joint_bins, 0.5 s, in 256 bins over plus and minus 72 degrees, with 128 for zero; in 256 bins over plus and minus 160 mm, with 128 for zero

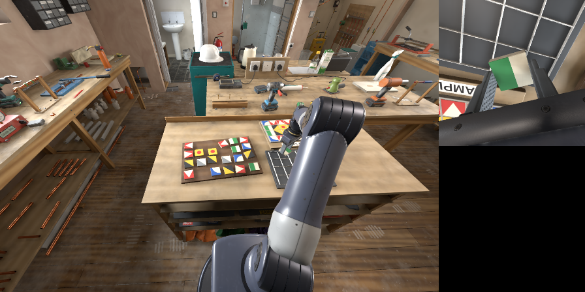R joints 23 49 66 1 64 -58, 567 -209 72, 1 1 -100, -56 83 0, 47. Torso joints 508. Base. Camera 22 152 674, 69 -1 -72, -1 -100 0

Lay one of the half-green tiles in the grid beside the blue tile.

147 135 114 128 135 139 95 128 128 128 128
